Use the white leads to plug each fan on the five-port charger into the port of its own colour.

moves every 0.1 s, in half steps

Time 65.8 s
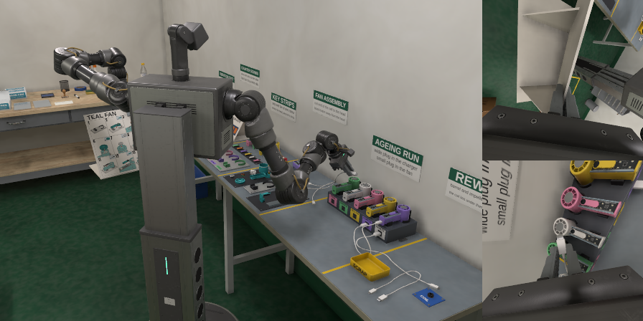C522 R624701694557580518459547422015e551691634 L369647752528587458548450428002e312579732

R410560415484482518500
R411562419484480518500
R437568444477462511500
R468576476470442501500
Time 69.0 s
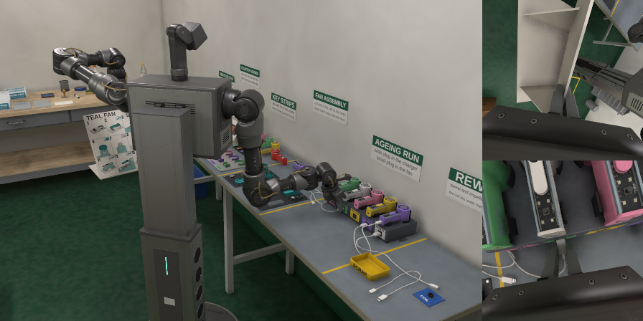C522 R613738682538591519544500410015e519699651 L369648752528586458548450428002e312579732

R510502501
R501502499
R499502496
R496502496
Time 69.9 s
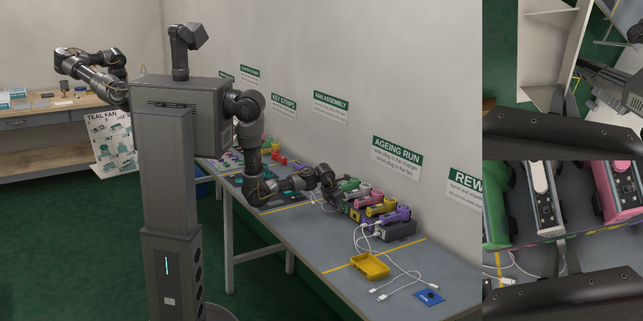C522 R613738682540590519543500410015e517700651 L370648752528587458548450428002e312579732

hold
hold
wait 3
R500500500500500500513
hold
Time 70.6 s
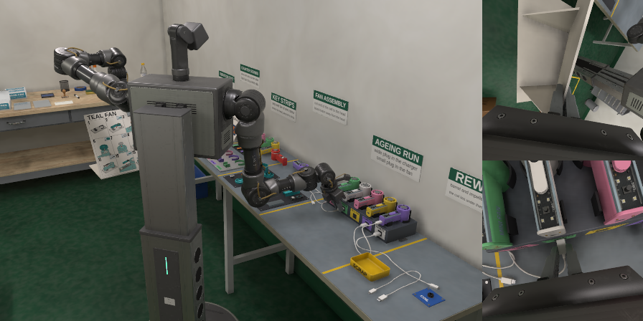C522 R613738682540590519543500410017e517699651 L370648752528587458548450428002e312579732

hold
hold
R497496497
R486480491
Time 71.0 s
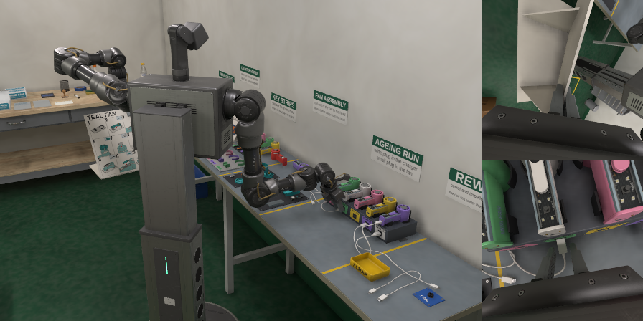C522 R612737682540590519543500410028e517699651 L370648752528587458548450428002e312579732

R476458493499494501500
R473432513493480504500
R474422539490466504500
R468440576489446503500
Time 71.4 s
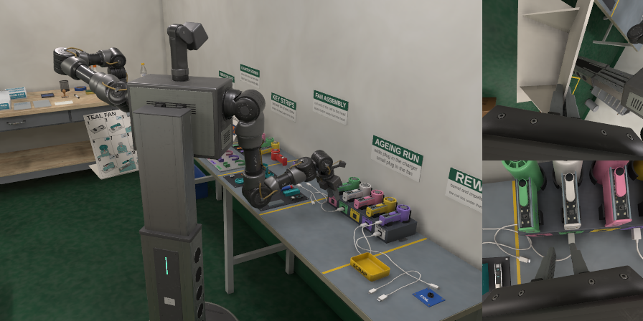C522 R606723687535591521559496420028e518700649 L369648752528587458548450428002e312579732

R460466607490432501500
R453486623494426500500
R450496623497426497500
R448500621499426496500
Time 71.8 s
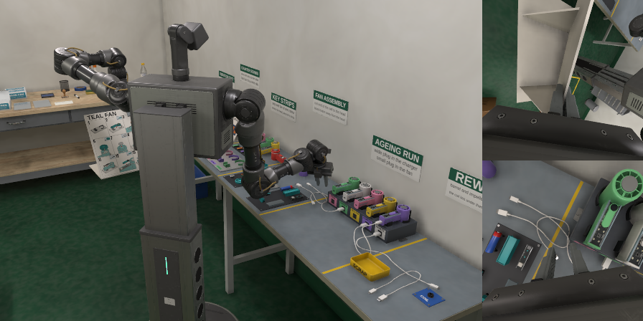C522 R596720713521592533593492463028e518697665 L369648752528586458548450428002e312579732

R448500621500426494500
R450500620503426492500
R450502620507426490500
R453510617504428493500
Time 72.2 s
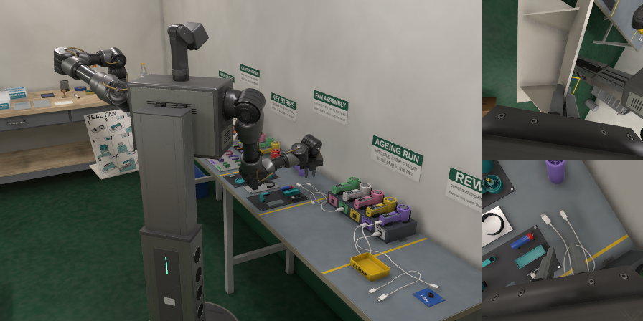C522 R585721739505590542597486518028e515691681 L370648752528587458548450428002e312579732

R456522606500432497500
R467544580490442507500
R480558548482458515500
R490552524483472514500
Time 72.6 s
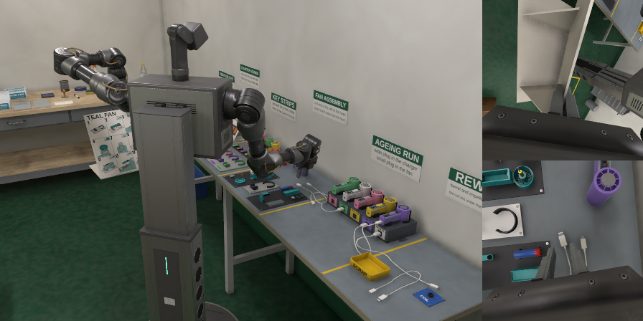C522 R578730755484593532583495555028e525685690 L369648752528586458548450428002e312579732

R497536511487484510500
R500518503493494504500
hold
R500498497500500500500
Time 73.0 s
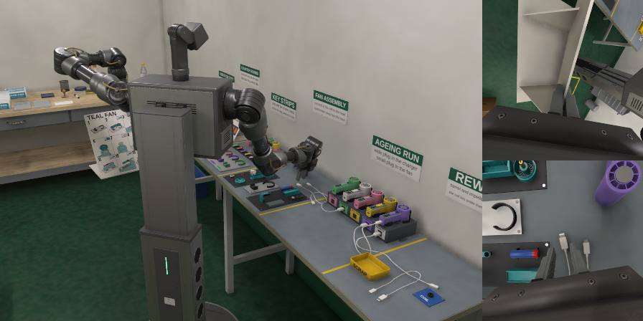C522 R578734756480594527581500559028e530683691 L369648752528586458548450428002e312579732

hold
R500504500
R500520503
R500534506500498500500
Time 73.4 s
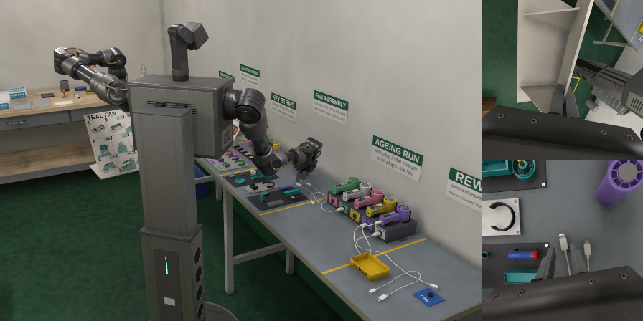C522 R578736757479594527580500559028e531683691 L370648752528587458548450428002e312579732

R500536506
R499532504
R499528501
R500524500
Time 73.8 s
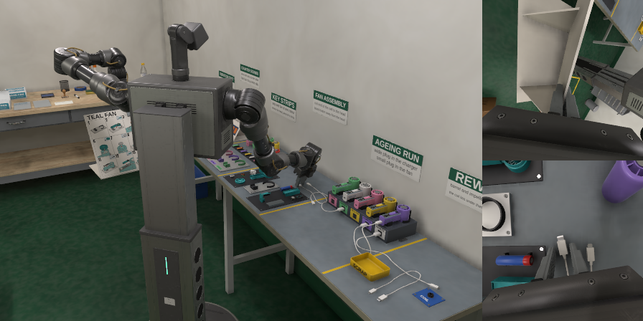C522 R577743757479594527580500560028e533683690 L369648752528587458548450428002e312579732

R501512499
R501504499500500500473
hold
hold
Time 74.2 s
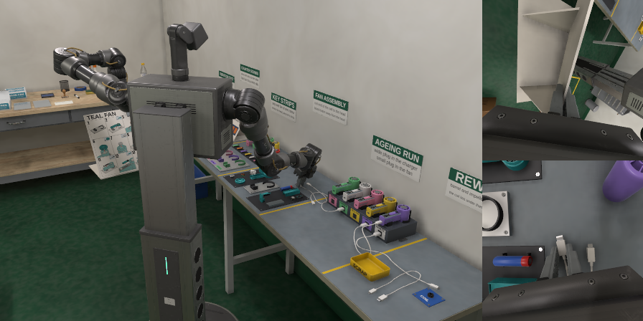C522 R577744757479594527580500560015e534683690 L369648752528586458548450428002e312579732

hold
hold
hold
R500480497500502500500
R499456496501510501500
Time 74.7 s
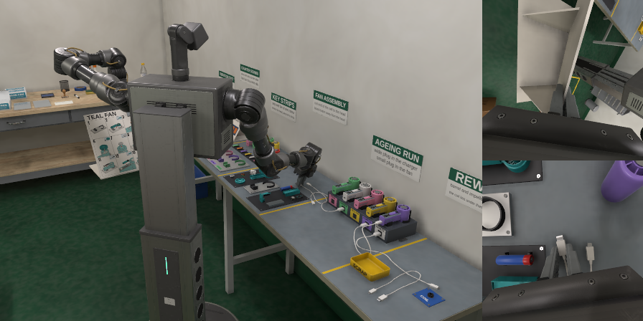C522 R578741757480594528581500559015e533683690 L370648752528586458548450428002e312579732

R496438493506532503500
R493432487508556503500
R489436477507574507500
R489446466504580510500
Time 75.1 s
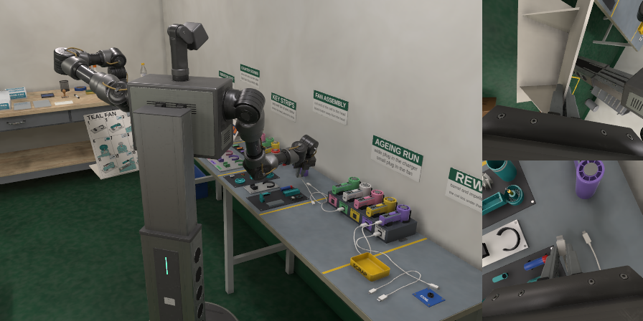C522 R576727753491592539598502518015e520686688 L369648752528586458548450428002e312579732

R500476435500576508500
R512506401493568504500
R521522376490562501500
R525522366489558500500
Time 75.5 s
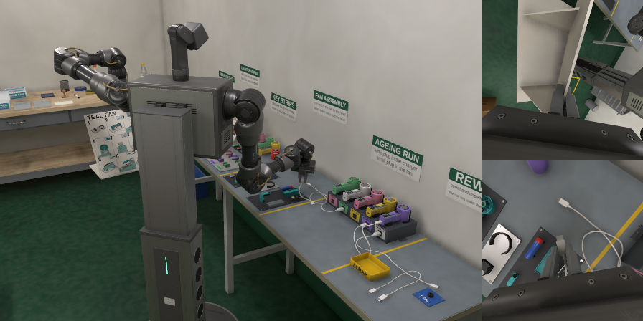C522 R579728731508593535595503469015e513695672 L370648752528586458548450428002e312579732

R523522364487556499500
R526522370487556496500
R549518381492564497500
R571514404499570499500
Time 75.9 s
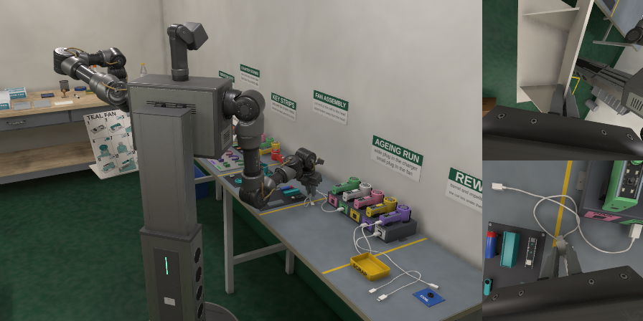C522 R587732705523595521571498430015e516700647 L369648752528586458548450428002e312579732

R575518434503564497500
R568524461506552497500
R550526485504532499500
R533524499501516499500
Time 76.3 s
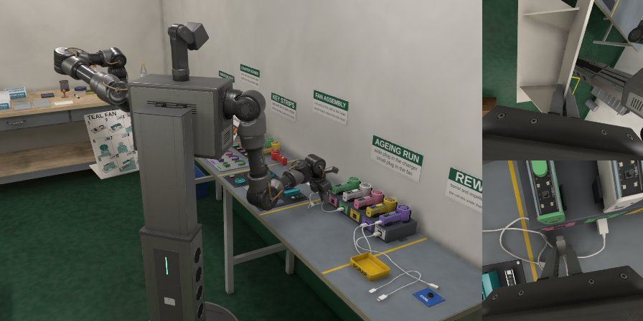C522 R600737698530594515545500410015e523699642 L370648752528587458548450428002e312579732

R516514502
hold
hold
R500500500
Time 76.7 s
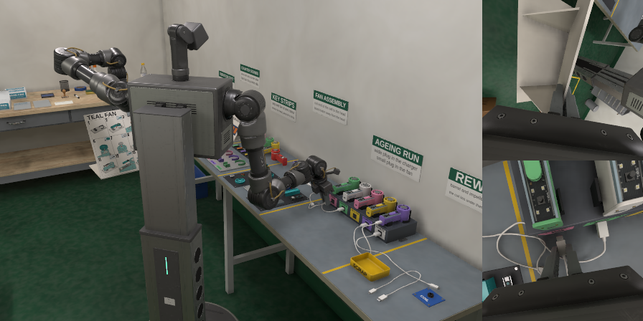C522 R601738698531594515543500410015e525699643 L370648752528587458548450428002e312579732

hold
R501500501
R504500504
R507500504
R507500504
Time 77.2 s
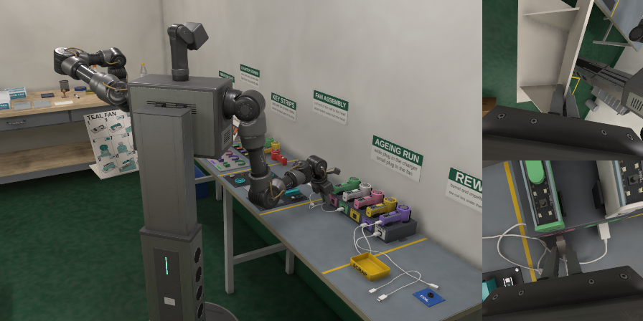C522 R602738699530594514543500410015e525699643 L369648752528587458548450428002e312579732

R507500504
R506498503
R508498503
R511500503
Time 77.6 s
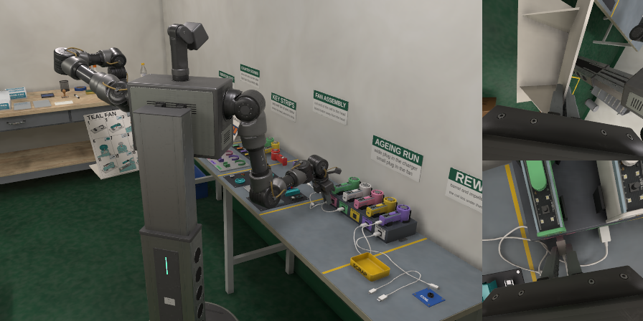C522 R603738699530594514543500410015e526699644 L369648752528587458548450428002e312579732

R514502506501500499500
R516502507
R517502509
R520502509
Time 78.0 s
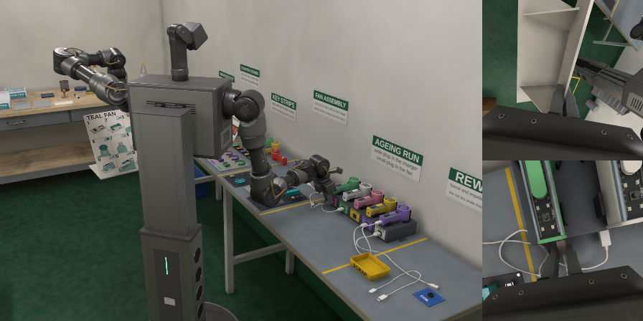C522 R605738700530594515543500410015e528699646 L369648752528586458548450428002e312579732

R517500509
hold
hold
hold
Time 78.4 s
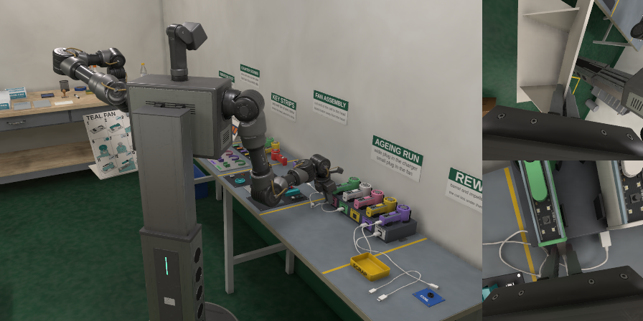C522 R605738700529595514543500410015e529698647 L369648752528586458548450428002e312579732

R510502504
R504502501
R500502500
R497500500
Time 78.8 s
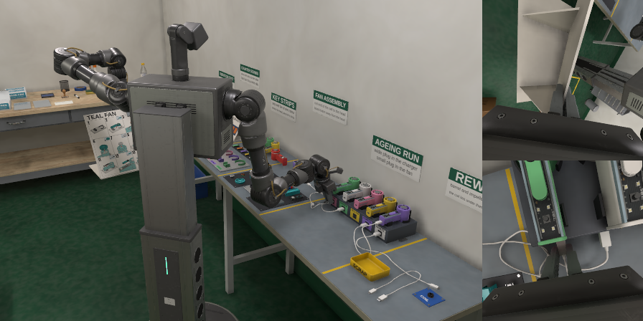C522 R605738700531594515543500410015e527699646 L369648752528587458548450428002e312579732

hold
R497500500
hold
hold
R497500500500500500513
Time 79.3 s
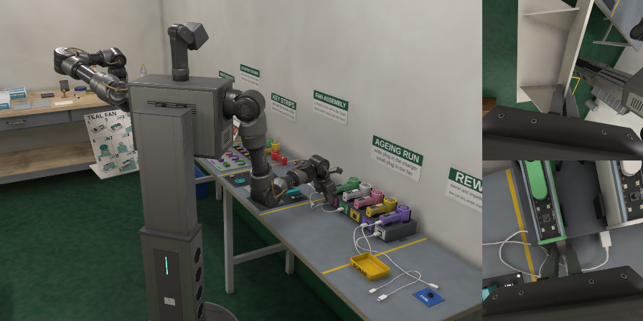C522 R605738700531594515543500410015e527699645 L370648752528587458548450428002e312579732

hold
hold
hold
R499496499
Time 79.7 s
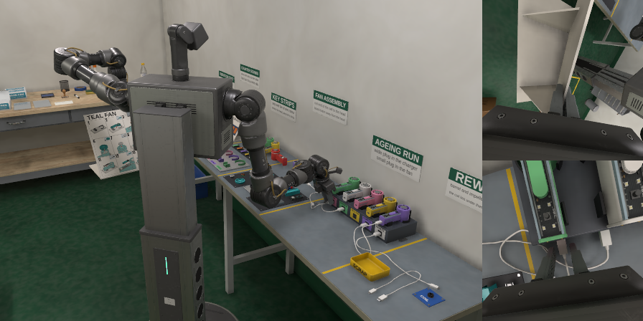C522 R604738700531594515543500410028e527699645 L369648752528586458548450428002e312579732

R492482494501502501500
R483466494503510503492
R479458498507532507500
R479458507513554513500
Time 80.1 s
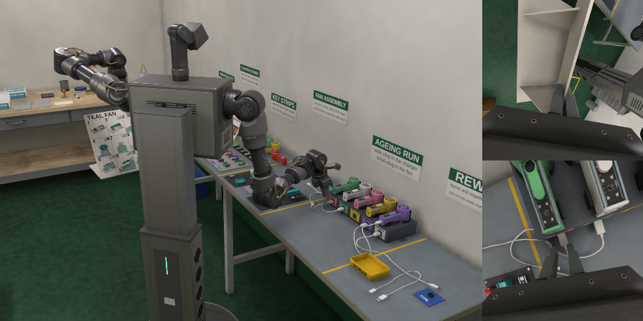C522 R601730700530594514527505404020e529698642 L369648752528587458548450428002e312579732

R477470514520570514500
R476486518524578513500
R473494521524584513500
R472498520525584511500
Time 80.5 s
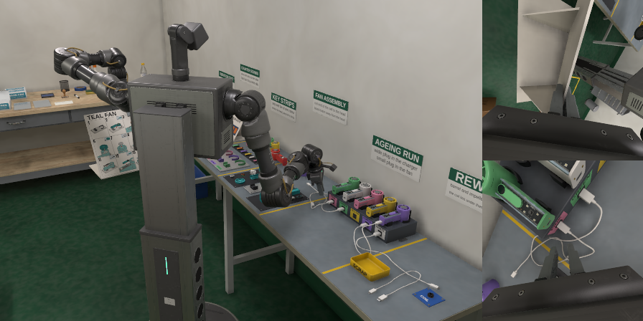C522 R595727704529595512468522408020e537696638 L369648752528586458548450428002e312579732

R472500520525582511500
R470500521525582511500
R473504521521584513500
R474512520514582517500
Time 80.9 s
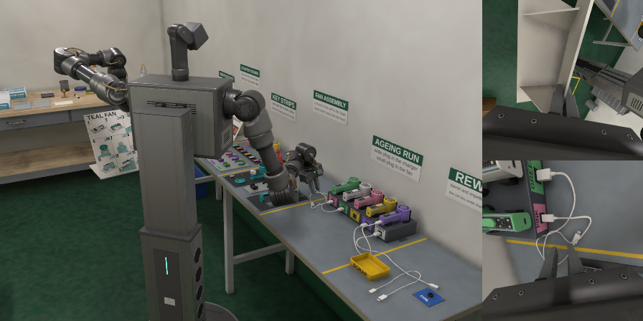C522 R589728708528596510420529448020e544694637 L369648752528587458548450428002e312579732

R479520515503574523500
R484526513493564527500
R491522508490546524500
R493516504491530517500
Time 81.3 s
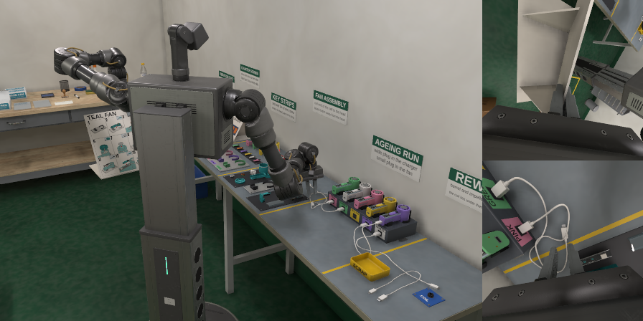C522 R586733711513599497402512485020e550692647 L370648752528587458548450428002e312579732

R496508501497514508500
R499502499500504503500
hold
hold
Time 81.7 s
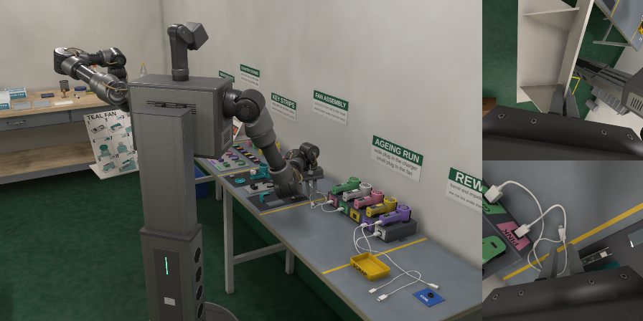C522 R586734711510599496401510489020e550691649 L369648752528587458548450428002e312579732

R500514511496500504500
R498530521491500508500
R497538523490500510500
R500536517493500510500
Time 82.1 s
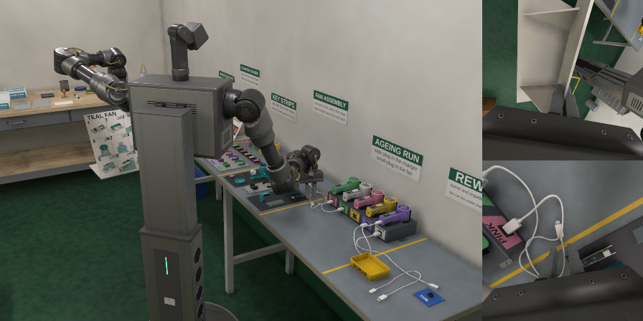C522 R585740714504599490401503489020e547691656 L370648752528587458548450428002e312579732

R499530504494500508500
R500524492
R502512482
R503504477
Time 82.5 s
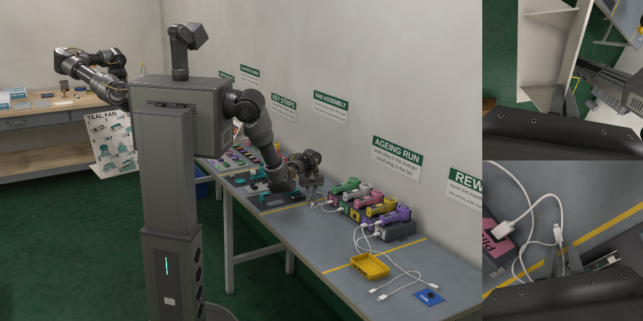C522 R585744712501599488401500489020e545692659 L370648752528587458548450428002e312579732

R504500476
R504500476
R503500477
R502500479
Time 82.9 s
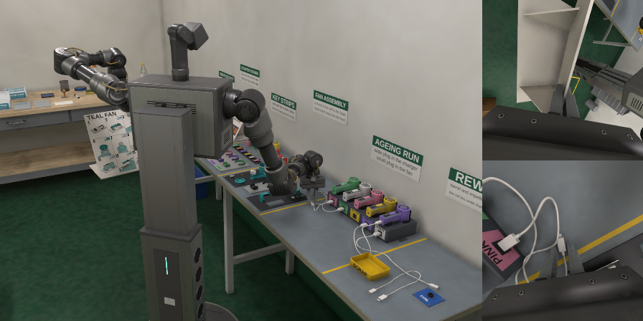C522 R586744708502599488401500489020e545693655 L369648752528586458548450428002e312579732

R502500484
hold
hold
hold
R500502500500500500480
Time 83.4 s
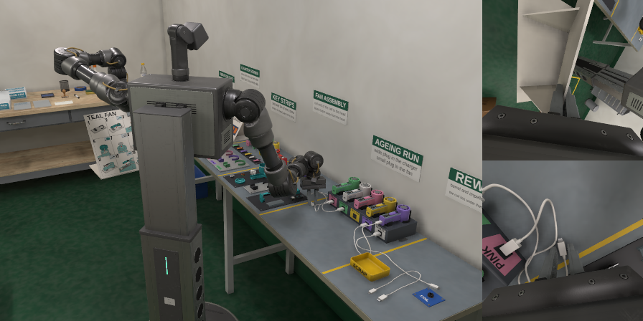C522 R586744706502599488401500489020e545693653 L369648752528586458548450428002e312579732

R500504500
R500504500
hold
hold
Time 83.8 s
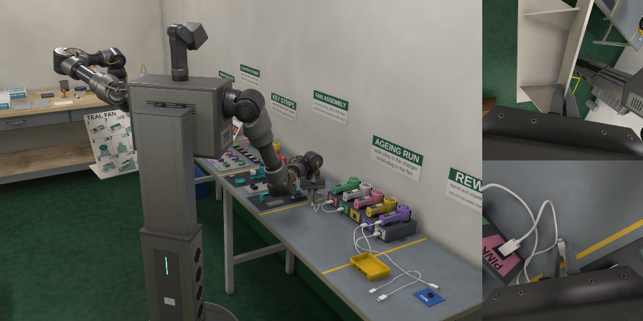C522 R586744706502599488401500489012e545693653 L369648752528587458548450428002e312579732

hold
hold
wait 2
Re487506499
Re477508497
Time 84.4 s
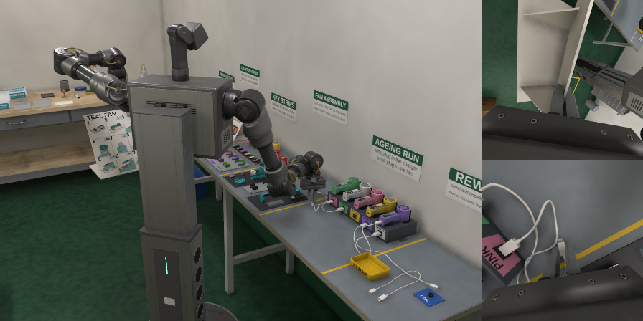C522 R586744706501599488401500489012e544693653 L369648752528586458548450428002e312579732

Re476510498
R501502501500500500500e477508500
Re477508500
Re477506503
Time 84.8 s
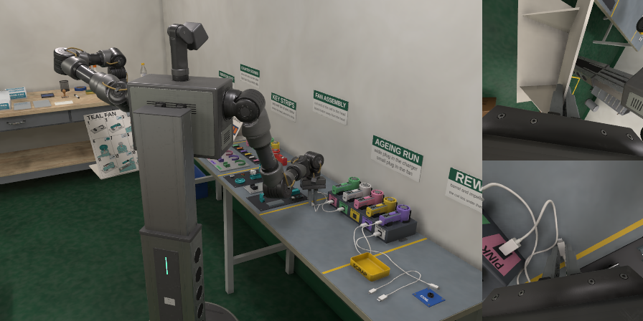C522 R586744707501599488401500489012e539695653 L369648752528587458548450428002e312579732

Re479506504
Re482504507
R501496499
R501476499501498499500e493502501
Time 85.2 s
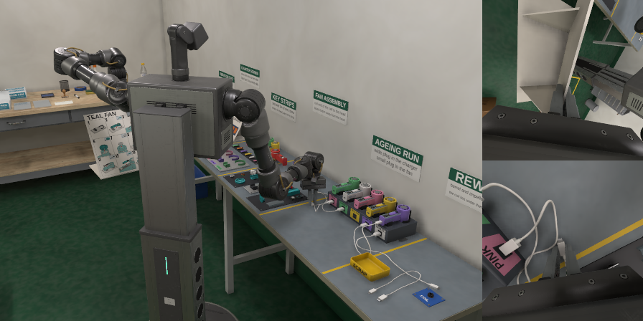C522 R586744707501599488401500489012e536696654 L369648752528587458548450428002e312579732

R503458497501488496500
R506450494504466487500
R510448493507446479500
R513448490510434476500
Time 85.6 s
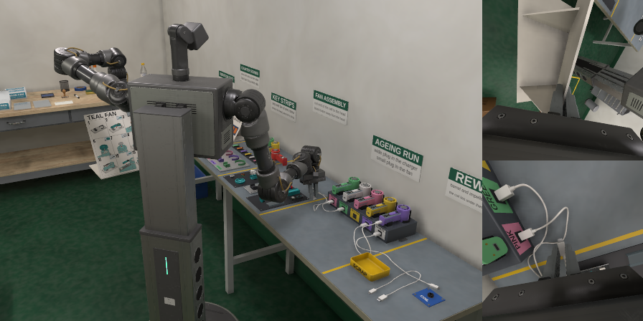C522 R588734706513599493406510466012e535697649 L369648752528586458548450428002e312579732

R514448492510426473500
R514454492509424472500
R516460490504424476500
R520470489496422479500e448508515
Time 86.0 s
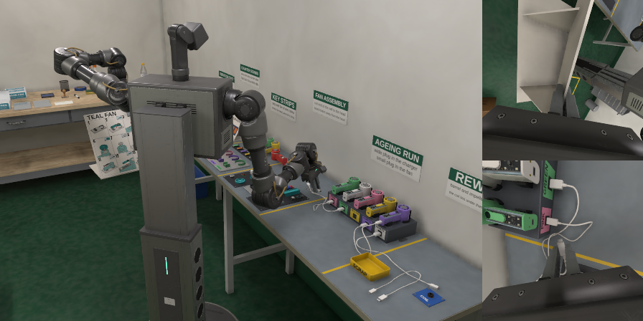C522 R591724704530594512442528423012e527699642 L370648752528587458548450428002e312579732

R524482487487422482500e457506531
R527492485479422484500e476502535
R528496483475424486500e490498541
R528502483472424491500e500494548
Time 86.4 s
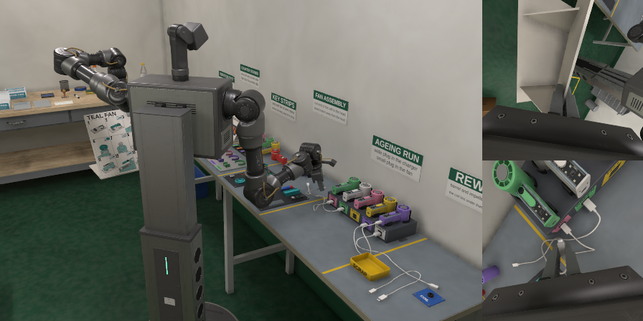C522 R596721701533593519499520402012e520699650 L369648752528586458548450428002e312579732

R524506485470430501500
R517512489469442517500
R514516494470460527500e556478560
R518516502480478523500e552478544
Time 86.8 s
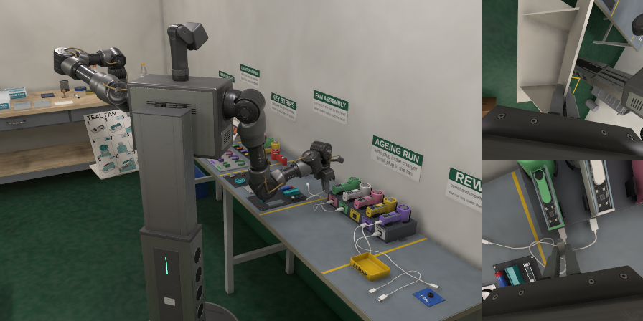C522 R600724698517598509540502408012e527696663 L369648752528587458548450428002e312579732

R518510504490490513500e537486523
R510504501e518494507
Re504498501
hold
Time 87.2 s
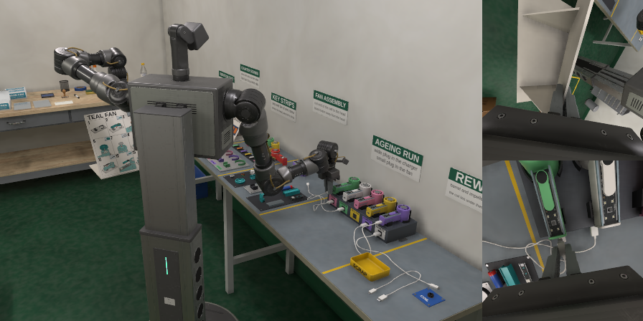C522 R603725699511599506544500410012e532694666 L370647752528587458548450428002e312579732

hold
hold
hold
hold
